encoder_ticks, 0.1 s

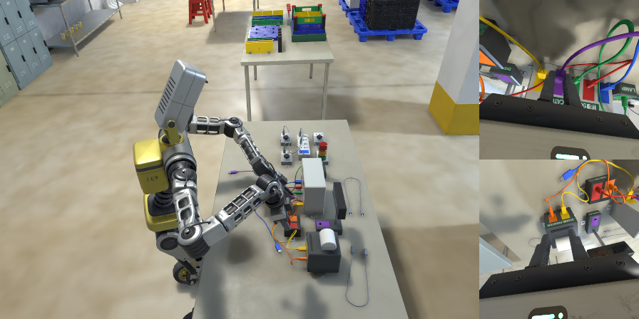R joints 80 96 -63 116 92 -87 38, 373 -440 238, 33 0 -94, 29 95 10, 34. L joints 79 -4 -100 78 43 -65 76, 511 -141 63, 59 -22 -78, 35 94 0, 16. Torso joints 393. Base. Camera 31 -1271 1208, 18 78 -60, 96 -27 -7
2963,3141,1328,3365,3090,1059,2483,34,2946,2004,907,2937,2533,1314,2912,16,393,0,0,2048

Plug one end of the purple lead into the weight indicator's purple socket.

2961,3142,1326,3366,3089,1063,2483,34,2925,1983,888,2895,2515,1339,2923,0,395,0,0,2048
